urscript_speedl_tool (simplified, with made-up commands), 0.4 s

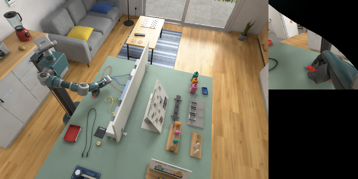R -438 1424 991, -22 79 -58, -97 -13 19, 10, tips 17 29 124, 15 65 125, 7 43 74, -10 40 66, -21 39 59. Base. Camera 2289, -1 80 60, 100 1 0

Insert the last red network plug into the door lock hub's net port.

speedl(in_tool([-0.001, 0.003, 0.001, -0.02, -0.01, 0.01]), a=5)
rq_move(240)
set_thumb([0.001, 0.011, 0.000])
set_index([0.002, -0.014, 0.002])
set_middle([0.000, 0.000, 0.000])
set_ring([0.000, 0.000, 0.000])
set_little([0.000, 0.000, 0.000])
set_base([0.000, 0.000, 0.000])
